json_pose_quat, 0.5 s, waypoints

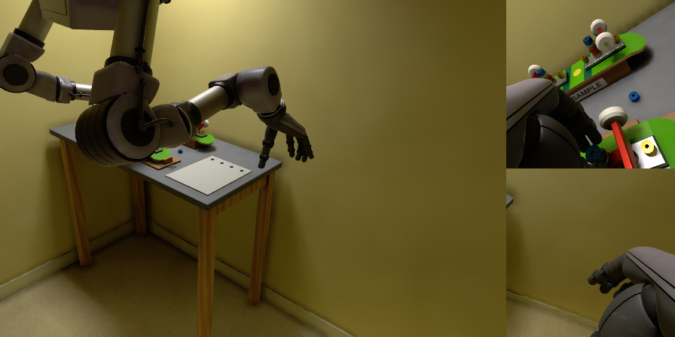R 306 -329 1006, 0 0 -100, 100 0 0, 96, tips 15 -12 123, 26 105 124, 5 106 125, -16 106 122, -40 102 103. L 243 304 876, 0 0 -100, -90 -44 0, 20, tips 15 -30 124, 22 -64 125, 5 -65 126, -11 -40 61, -27 -38 55. Base. Camera -280 -875 1348, 61 67 -43, 76 -64 8
{"right": {"position": [0.306, -0.329, 1.006], "rotation": [0.000, 0.707, 0.707, 0.000], "gripper": 0.096, "thumb": [0.015, -0.012, 0.123], "index": [0.026, 0.105, 0.124], "middle": [0.005, 0.106, 0.125], "ring": [-0.016, 0.106, 0.122], "little": [-0.040, 0.102, 0.103]}, "left": {"position": [0.243, 0.304, 0.876], "rotation": [0.001, 0.849, -0.528, 0.002], "gripper": 0.020, "thumb": [0.015, -0.030, 0.124], "index": [0.022, -0.064, 0.125], "middle": [0.005, -0.065, 0.126], "ring": [-0.011, -0.040, 0.061], "little": [-0.027, -0.038, 0.055]}, "base": [0.000, 0.000, 0.000]}

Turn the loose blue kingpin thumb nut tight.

{"left": {"position": [0.242, 0.304, 0.876], "rotation": [0.000, 0.849, -0.528, 0.000], "gripper": 0.000, "thumb": [0.015, -0.034, 0.124], "index": [0.022, -0.059, 0.125], "middle": [0.005, -0.058, 0.126], "ring": [-0.011, -0.040, 0.066], "little": [-0.027, -0.037, 0.060]}}
